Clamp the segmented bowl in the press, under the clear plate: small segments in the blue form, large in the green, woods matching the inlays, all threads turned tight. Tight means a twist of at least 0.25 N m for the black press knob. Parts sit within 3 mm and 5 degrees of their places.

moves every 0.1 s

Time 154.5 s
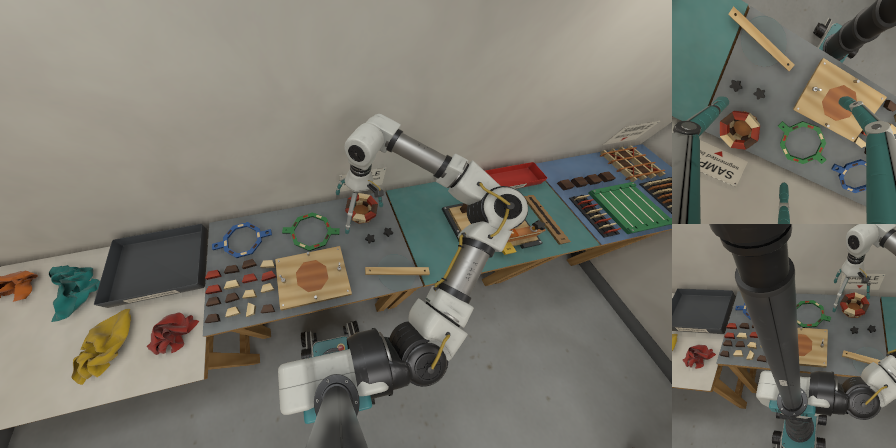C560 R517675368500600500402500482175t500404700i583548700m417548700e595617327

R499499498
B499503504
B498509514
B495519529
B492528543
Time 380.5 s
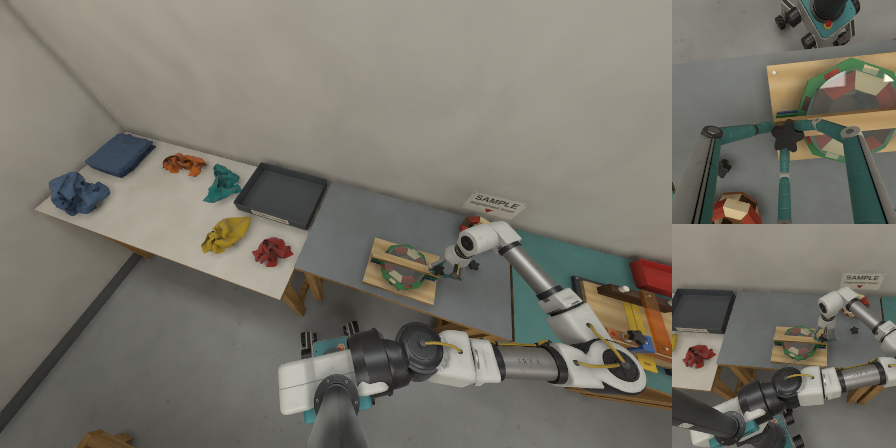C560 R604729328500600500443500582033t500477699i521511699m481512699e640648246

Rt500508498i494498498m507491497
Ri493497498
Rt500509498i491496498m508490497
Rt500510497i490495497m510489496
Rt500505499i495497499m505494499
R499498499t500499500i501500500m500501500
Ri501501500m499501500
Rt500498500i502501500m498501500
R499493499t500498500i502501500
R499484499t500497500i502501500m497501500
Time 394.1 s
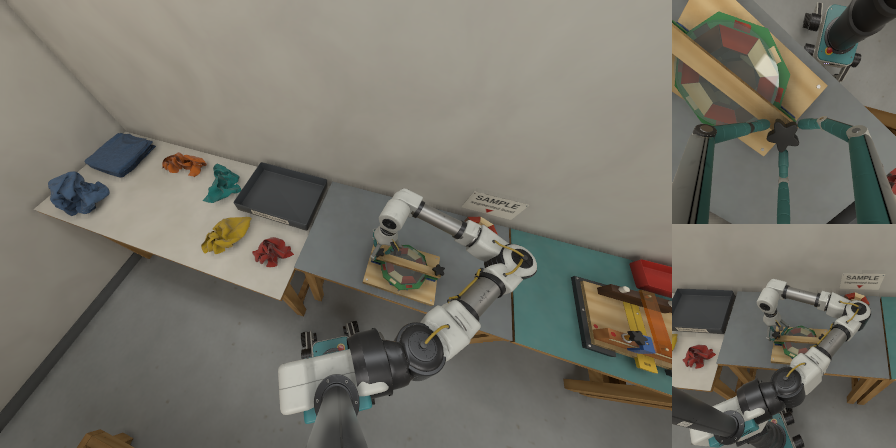C560 R545728348500600500401500510053t500467699i529516699m472516699e624661308

R499499499500442499500i507503501m496504501
R499499499500434499500i500501500m499501500e502497498
R499499499500431500500m501499500
R499498499500431500500m501499500
R499498498500431500500
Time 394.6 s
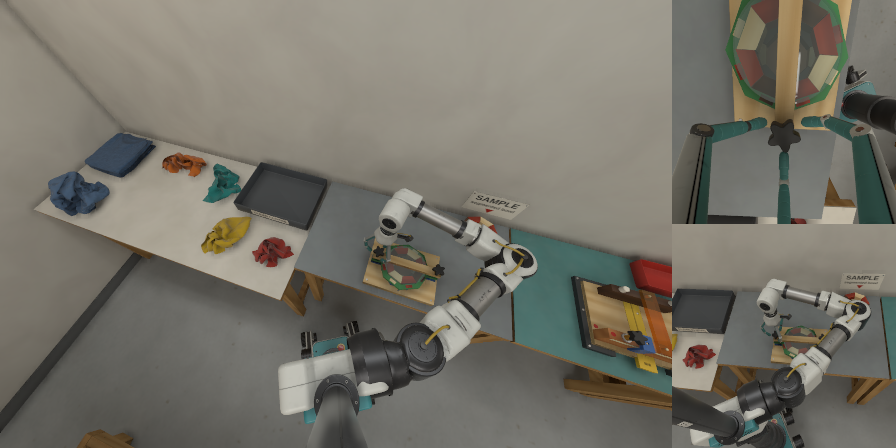C560 R545728348500600500428500431058t500465699i531518699m469518699e624660309

R499499499500430500500
R499499499500430500500
R499499499500430500500
R499499499501430500500e503497496
R499499499501430500500
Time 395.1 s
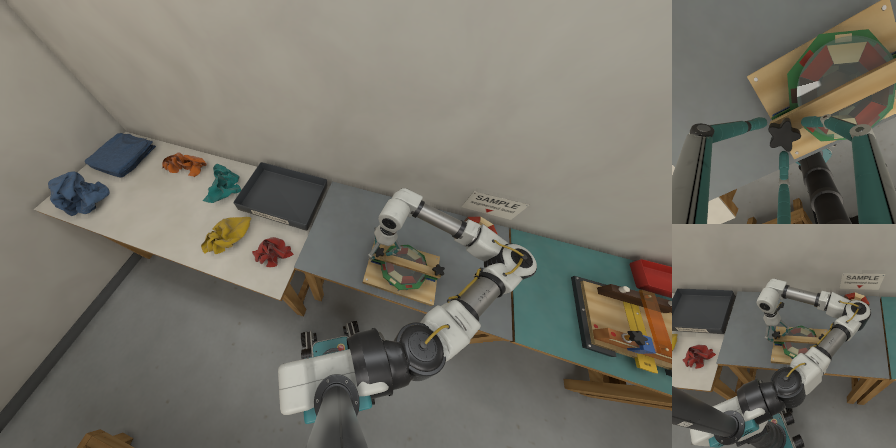C560 R545728348500600500533500405058t500465699i531518699m469518699e624661309

R499498498501430500500
R499498498500430500500
R499499498500430499500
R499499499500431499500
R499499499500431500500e502498497
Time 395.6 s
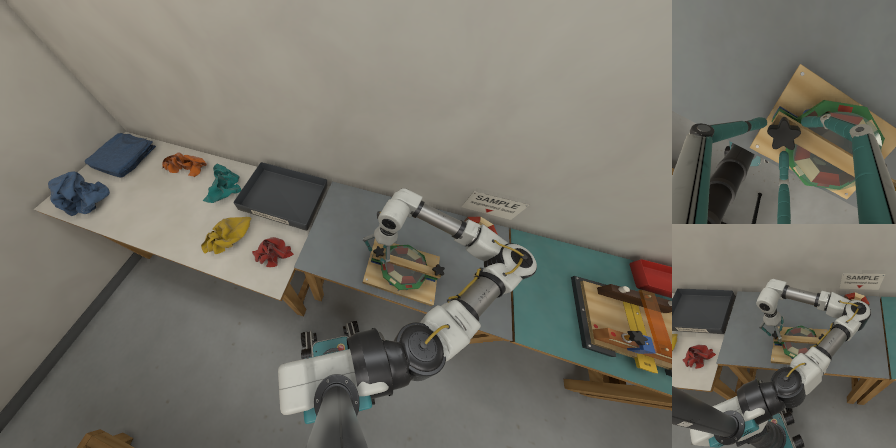C560 R545728348500600500595500470058t500465699i531518699m469518699e623661309

R499499499500430500500
R499498499500430500500
R499498499500430500500
R499499499500430500500
R499499499500430500500e502497497
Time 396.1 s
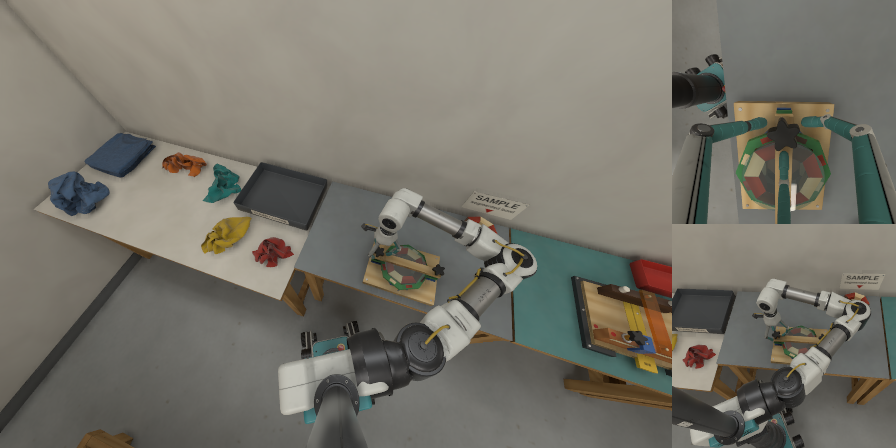C560 R545728348500600500568500574058t500465699i531518699m469518699e624661309

R499499498500430500500
R499498498500430500500
R499499498500430500500
R499499499500431500500
R499499499500433499500
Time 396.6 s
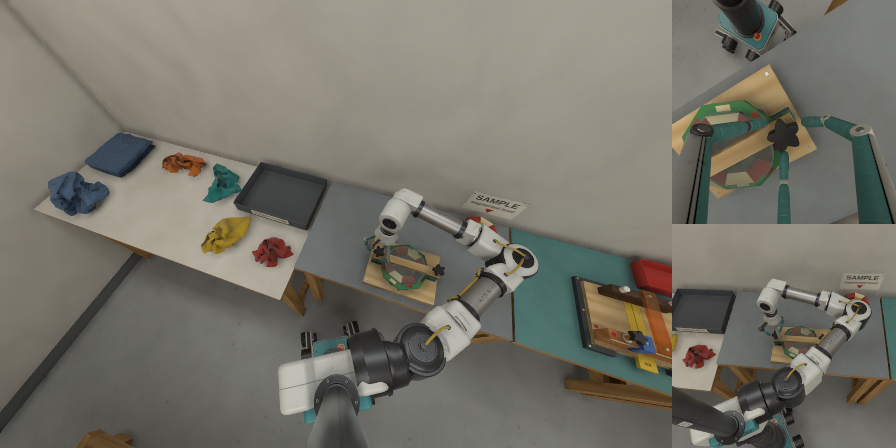C560 R545728348500600500472500596058t500465699i531518699m469518699e624660308

R499499499500443499500
R499499499500456500500
R499498499500474500500
hold
hold
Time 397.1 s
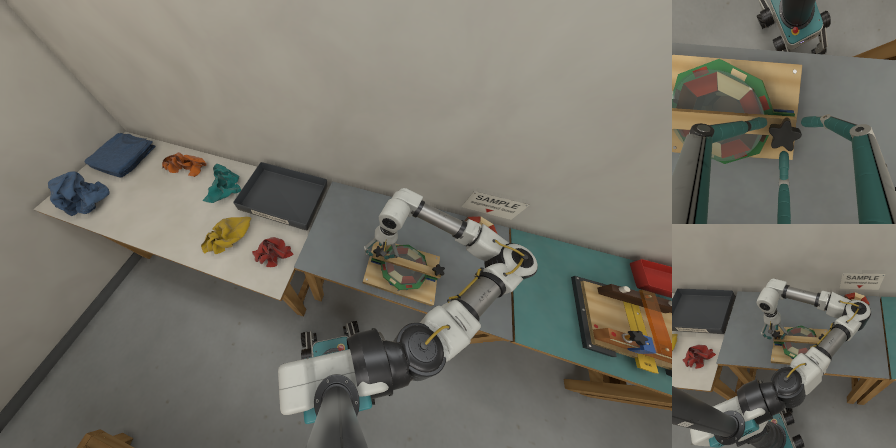C560 R545728348500600500429500571058t500465699i531518699m469518699e624660309

hold
hold
R500499498500501500500t500505500i495498500m504497500
R501499497500504500500t500510500i491495500m509495500
R501499496500508500500t500511500i490494500m510494500e504496494
R501499495500514500500t500510500i491494500m509495500
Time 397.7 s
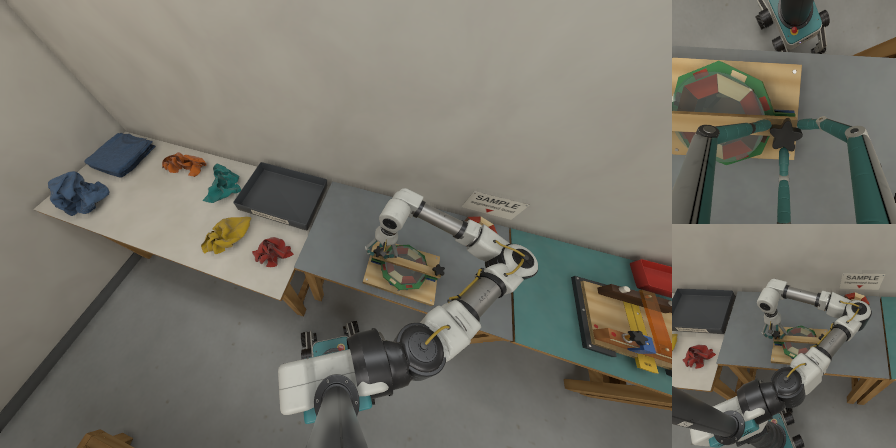C560 R545728348500600500432500573041t500473699i524514699m477513699e624660308

R500499496500526500500t500501499i497498499m502499499
R498499497500539500500t500504498i493497497m506496497
R497499497500553500500i494499497m506494497
R497499498500563500500t500505499i493498498m506495498
R496499498500570500500t500506499i493497499m507494498
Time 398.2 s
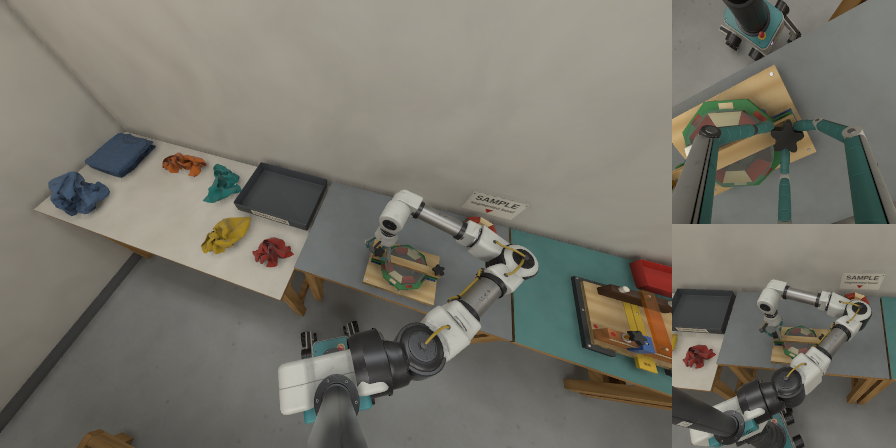C560 R545729347500600500485500599035t500477698i521511698m480513698e624660308

R496499499500573500500t500506499i492497499m509493498e501499499
R496499500500574500500t500507499i490496498m510492497e500498500
R496499500500573500500t500505499i492498498m508493498e500498500
R497499501500573500500
R498499501500573500500m508492498
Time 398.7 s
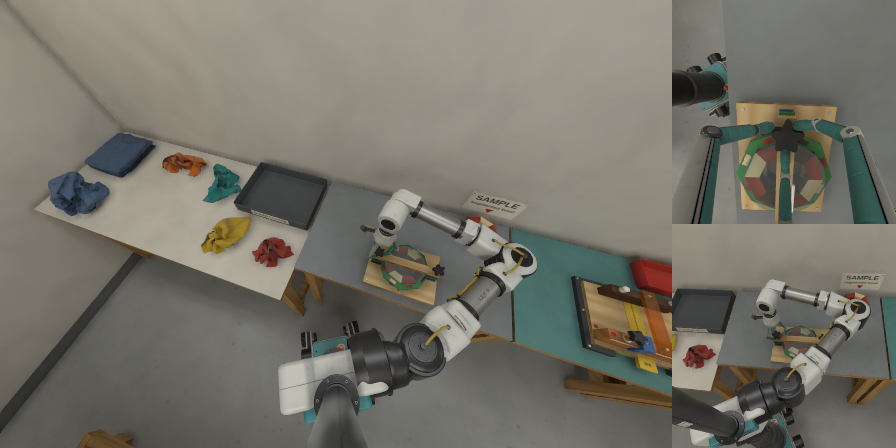C560 R544728348500600500580500560033t500478698i520510698m480514699e623660309

R498499501500574500500
R499499501500574499500
R499499502500574499500
R500499502500573500500t500507499i490498498m509491497e501498498
R501499501501573500500t500508498i488498497m510490496
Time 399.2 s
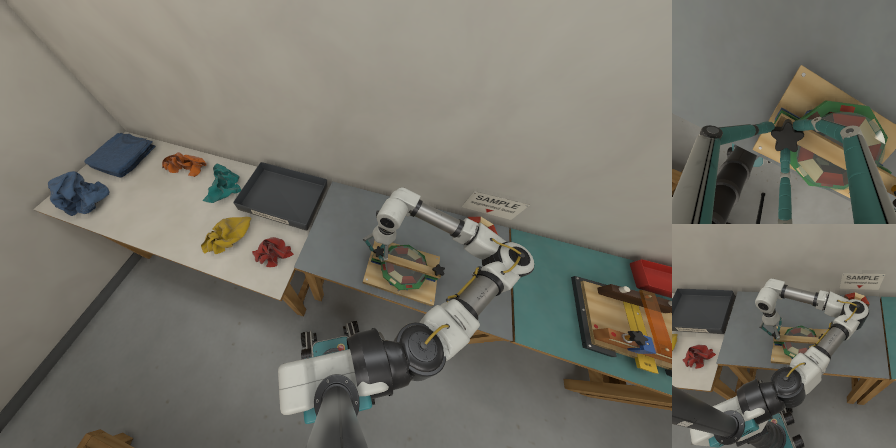C560 R544728349500600500590500457033t500477698i520509698m481514699e623661310

R501499501501574500500t500507499i490499498m509491497
R502499500500574500500t500505498i492500498m507492497
R502499500500574500500t500506498i491499498m508491497
R502499499500573500500t500508498i489498498m510490497
R502499498500573500500t500506499i493500498m508493497e504499494
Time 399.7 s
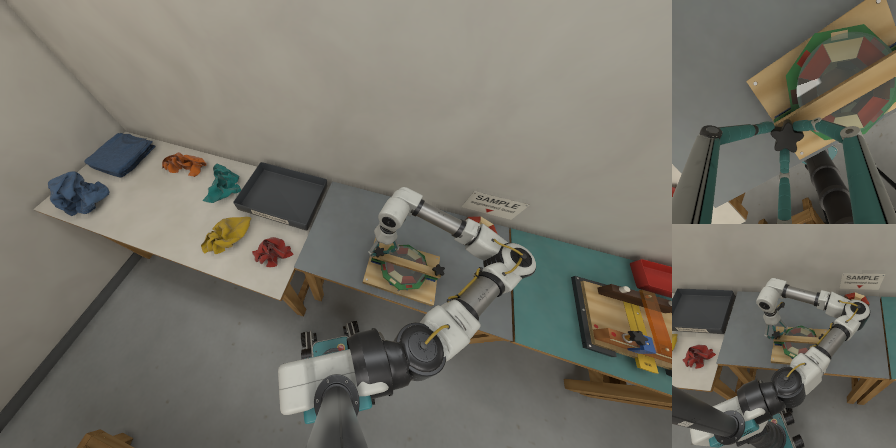C560 R545728350500600500504500400033t500477698i520510698m480513699e623661309

R502499498500573500500
R501499497500574500500
R501499496500574500500
R500499496500574500500e505498494
R500499496500573500500
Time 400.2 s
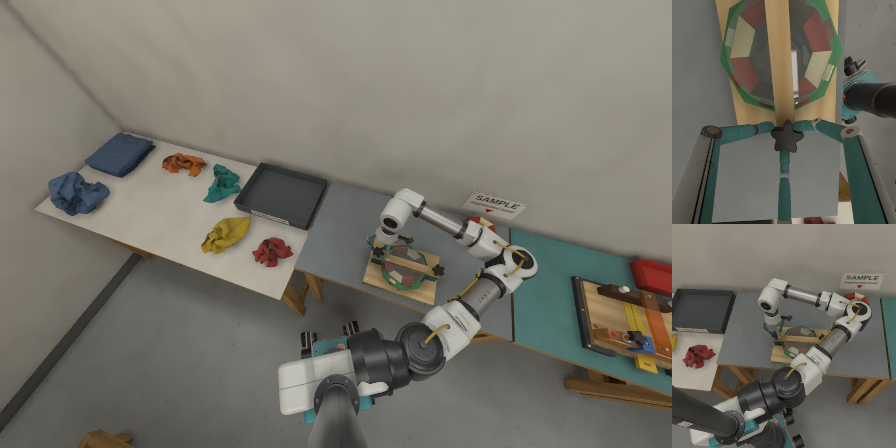C560 R546729349500600500414500450033t500477699i520510698m480513699e624661308

R499499496500571500500
R499499496500560500500
R499499497500546500500
R499499498500528500500
hold
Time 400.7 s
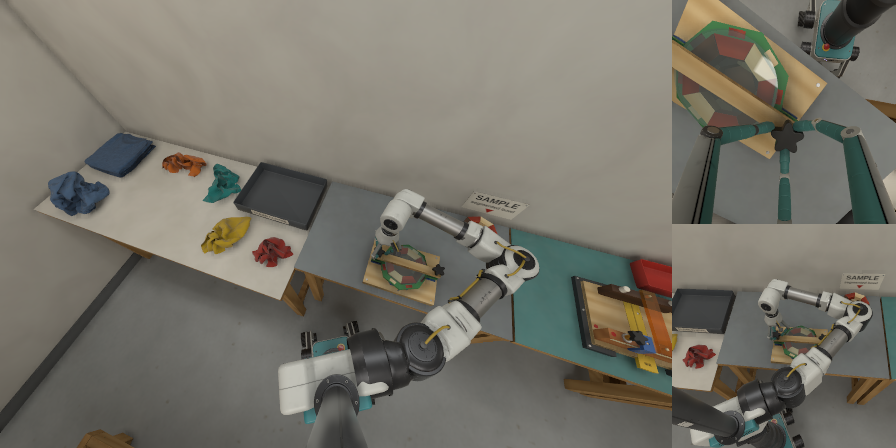C560 R546728348500600500404500528033t500477699i520510698m480513699e624661307

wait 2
Ri492499499m510491497
Rt500508498i490498498m511490496
Rt500509498i489497498m512490496
Rt500507498i492498498m509492497
R498499499t500502499i497499499m503497499
R496499500500499500500t500499500i501500500m499500500
R495499500500497500500t500498500i502501500m499501500
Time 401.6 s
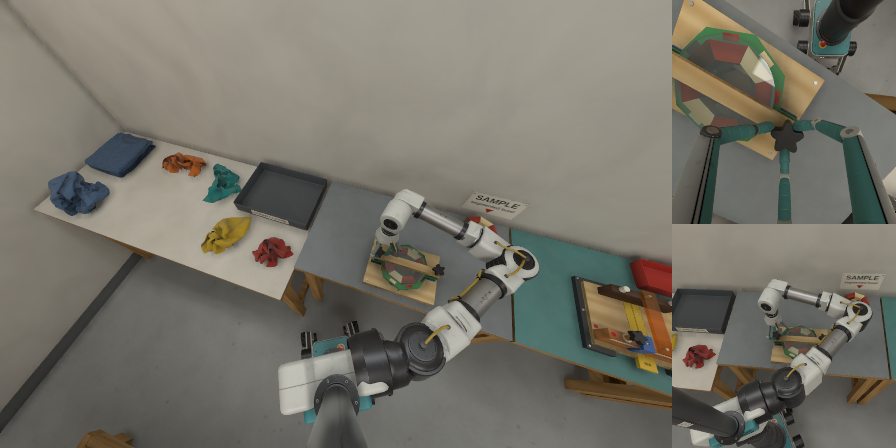C560 R546728348500600500405500531034t500476699i520510699m479513699e624661308

R495499501500494500500t500498500i502502500m498501500
R496499500500483500500t500499500i502503500m498502500
R497499500500469500500t500496500i505505500m495504500
R497499499500451500500t500491500i510508500m491506500
R498499499500438500500t500490500i508506500m490506500e501497498
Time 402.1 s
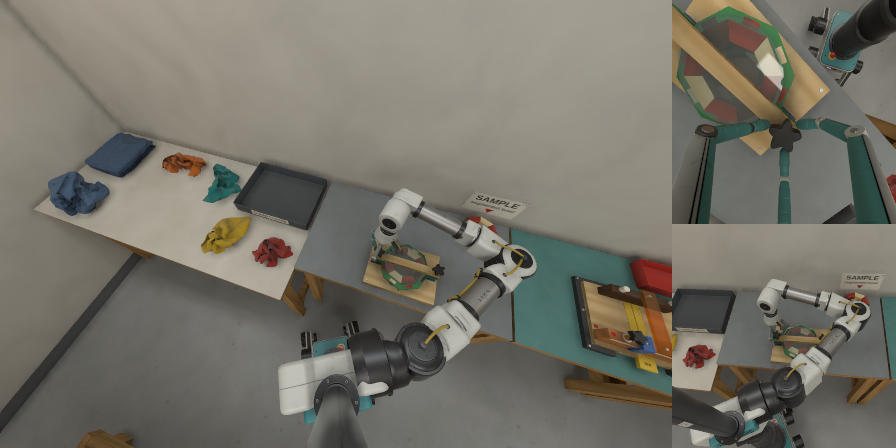C560 R545728348500600500400500508045t500471699i525513699m475516699e623661309

R499499499500430500500t500494500m496502500
R499499499501426500500t500499501i500500501m500499501
R499499498500425500500t500502501
R499499498500425500500m501499500
R499498499500425500500t500501500
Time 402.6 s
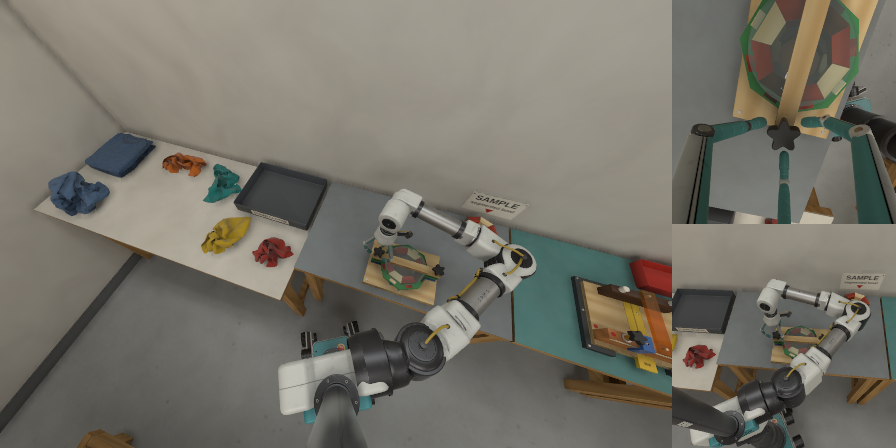C560 R545729348500600500452500412058t500465700i530518700m469518700e623661309

R499498499501425500500e503496496
R499499499501425500500
R499499499500425500500
R499499498500425499500
R499499498500425500500
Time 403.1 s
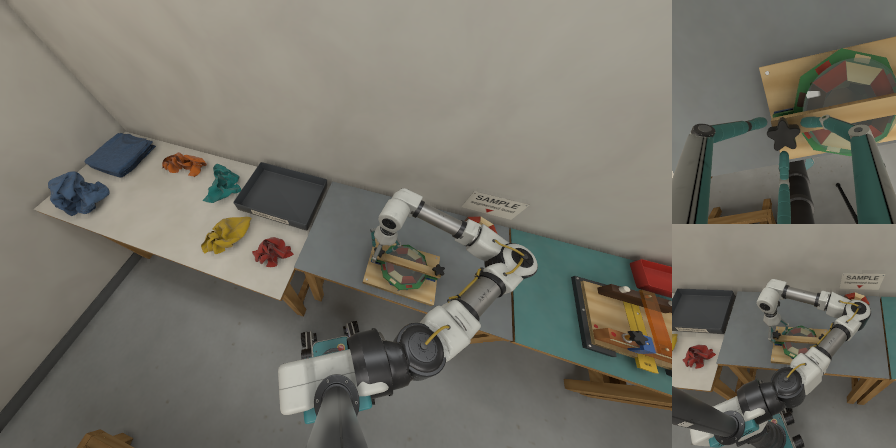C560 R545728348500600500558500418058t500465700i530517700m470518699e624660309

R499499498500424500500
R499498499500424500500e502498497
R499498499500425500500
R499498499500425500500
R499499499500425500500
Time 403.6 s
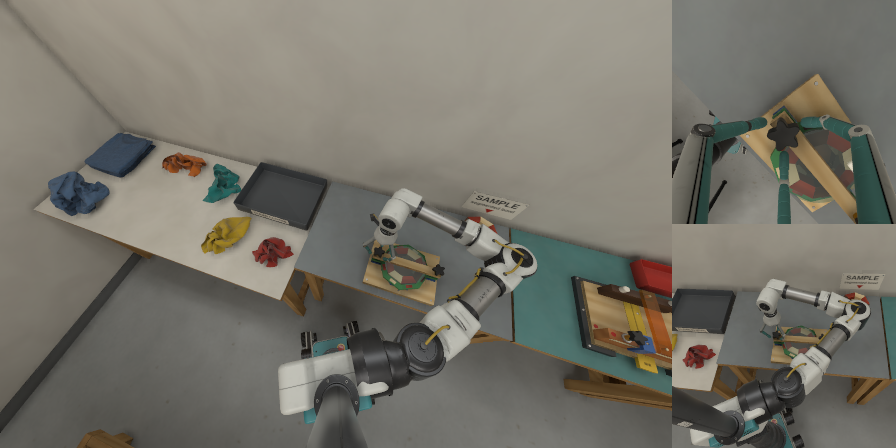C560 R545728348500600500599500516058t500465700i530517700m470518699e624660309

R499499499500425500500
R499499499500425500500e502498497
R499499499500425500500
R499499499500425500500
R499499498500425500500
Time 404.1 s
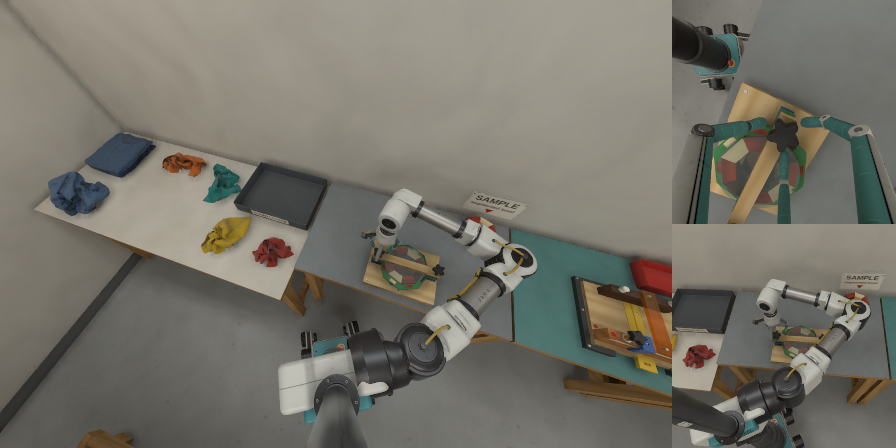C560 R545729349500600500530500595058t500465700i530517700m470518699e624660309

R499499498500425500500
R499498498500427500500e502497497
R499498499500438500500
R499498499500453500500
R499499499500472500500
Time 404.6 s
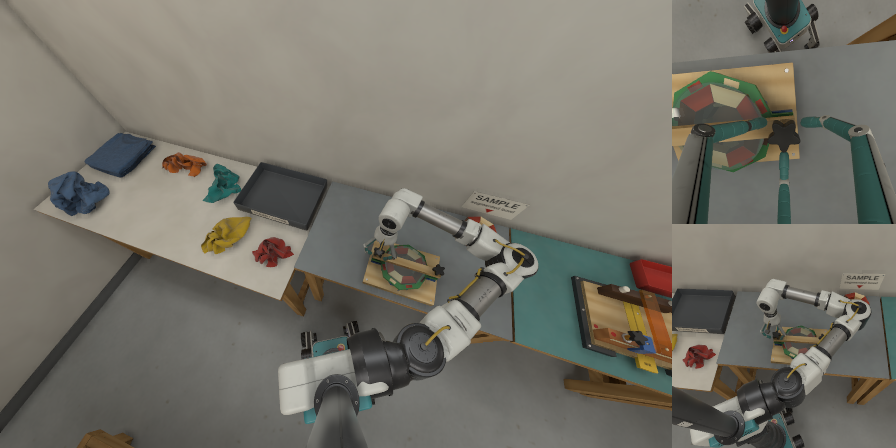C560 R545728348500600500437500578058t500465700i530517700m470518699e624660309

hold
hold
hold
hold
R499499500500502500500t500503500i497498500m502499500
R500499501500504500500t500509500i492496500m507496500
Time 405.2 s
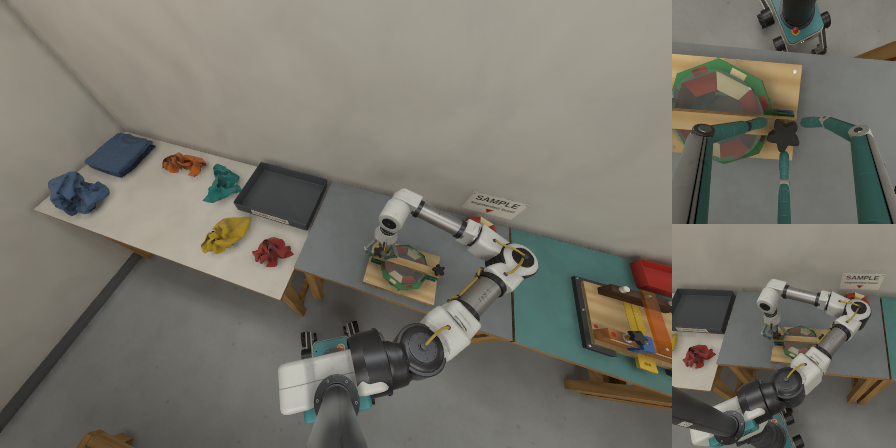C560 R545728348500600500429500571057t500465700i530517700m470518699e624660309

R500499502500508500500t500513500i489494500m510494500
R501499502500514500500t500511500i490494500m510494500
R501498501500526499500i500499500m504497500
R502499499500539499500t500503499i496497498m503498499
R501499498501553500500t500507497i491494496m506495497
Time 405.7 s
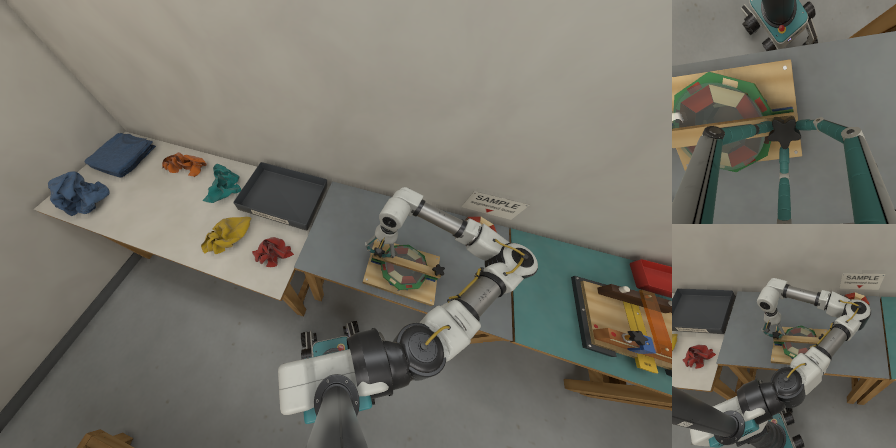C560 R546728350500600500446500584037t500477700i522513700m479513700e624660309

R500499497501563500500m508495497
R500498496501570500500m507496498e503498495
R500498496500573500500t500508498i490495498m508496498e505496494
R499498496500573500500
R499498496500573500500m508495498
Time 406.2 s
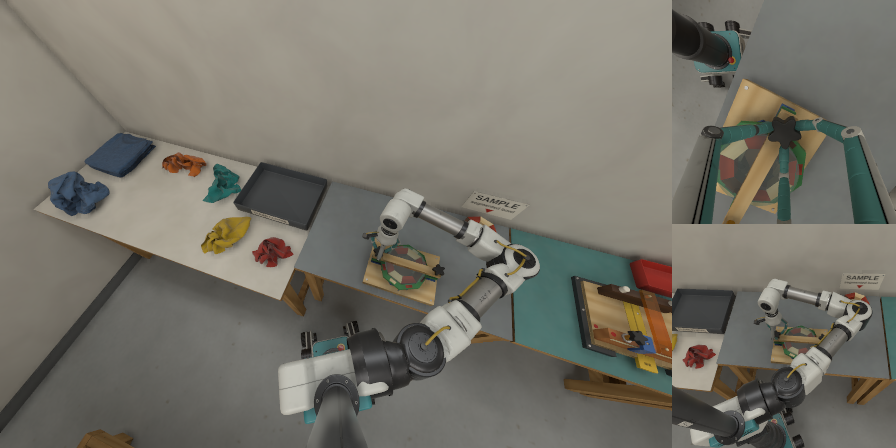C560 R546729348500600500547500588034t500478699i521511699m480512699e624660308

R498498496500574500500
R498498496501574500500
R497498496501574500500
R497499497500573500500
R496499497500574500500e502500498
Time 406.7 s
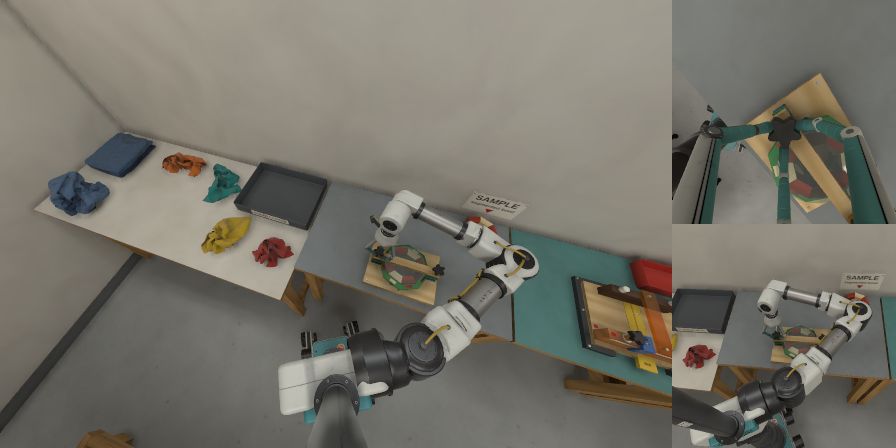C560 R546729347500600500600500499033t500478699i521511699m480512699e624661308

R496498498500574500500e501498499
R496498499500574500500e501499499
R496499499500573500500t500508498i489495497e500499500
R496499500500573500500m509495497
R497499500500573500500
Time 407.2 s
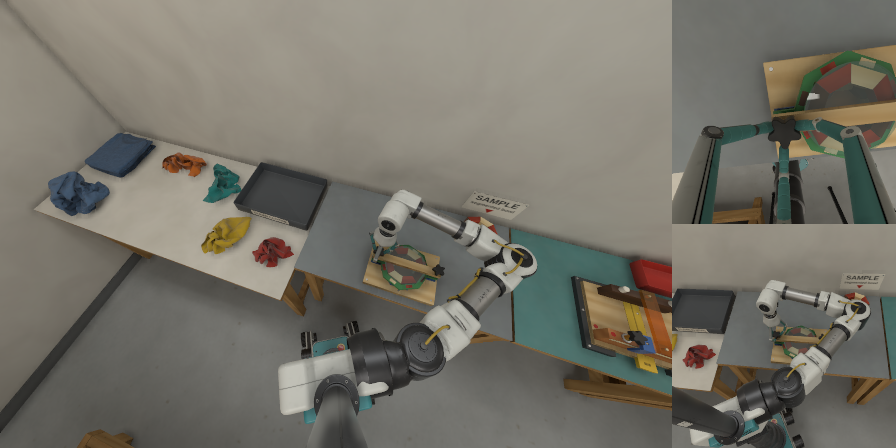C560 R544729347500600500546500411033t500478699i521511699m480512699e624660309

R497498501500574500500t500509498i488495496
R498498501500574500500m509494497
R498499501500574500500t500510498i487494496m510494497
R499499501500574500500e501500498
R500498501500574500500t500511497i487494496m512494496
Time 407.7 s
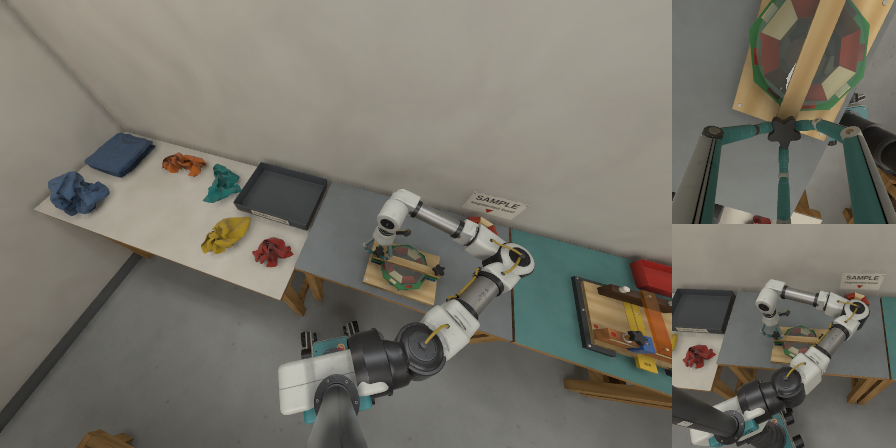C560 R544729348500600500442500418033t500478699i521511699m480511699e623661309

R500499501500573500500i486494496
R501499501500573500500
R501499500500571500500m512493496
R501498500500561500500i487493496e503498496
R500498499500546500500
